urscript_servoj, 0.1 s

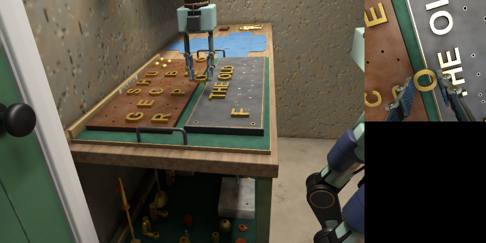R joints 30 37 33 108 -29 44 -70, 504 -30 932, 1 0 -100, -100 1 -1, 41. Torso joints 396. Base. Camera 327 777 1202, 26 -85 -46, -96 -24 -9
servoj([0.5181, 0.6385, 0.5827, 1.8815, -0.5000, 0.7609, -1.2211])
rq_move(179)
set_torso([0.396])
set_base([0.000, 0.000, 0.0000])

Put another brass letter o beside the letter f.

servoj([0.4826, 0.5683, 0.5960, 2.0063, -0.4844, 0.7064, -1.1462])
rq_move(203)
